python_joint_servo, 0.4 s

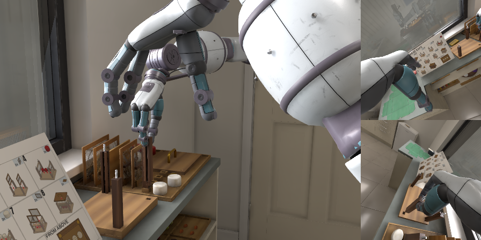R joints 128 38 -96 103 110 -49 -20, 694 37 204, 1 5 -100, 18 98 6, 4, tips 21 41 152, 24 75 155, 9 56 79. L joints 11 79 66 120 90 -103 20, 460 546 410, 0 1 -100, -100 2 0, 119, tips 21 14 152, 30 -130 154, 6 -130 154. Torso joints 426. Base. Camera 230 1171 543, 30 -93 -23, -95 -31 0
right.servo_j([2.237, 0.657, -1.684, 1.796, 1.923, -0.863, -0.343])
right.gripper.move(0.004)
right.move_thumb(0.021, 0.041, 0.152)
right.move_index(0.024, 0.075, 0.155)
right.move_middle(0.009, 0.056, 0.079)
left.servo_j([0.195, 1.377, 1.144, 2.102, 1.578, -1.792, 0.341])
left.gripper.move(0.119)
left.move_thumb(0.021, 0.014, 0.152)
left.move_index(0.030, -0.130, 0.154)
left.move_middle(0.006, -0.130, 0.154)
torso.move(0.426)
base.move(0.000, 0.000, 0.000)

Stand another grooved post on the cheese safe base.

right.servo_j([2.162, 0.651, -1.668, 1.776, 1.930, -0.862, -0.450])
right.gripper.move(0.000)
right.move_thumb(0.023, 0.060, 0.146)
right.move_index(0.027, 0.055, 0.148)
right.move_middle(0.009, 0.055, 0.079)
left.servo_j([0.193, 1.374, 1.142, 2.103, 1.575, -1.791, 0.340])
torso.move(0.427)
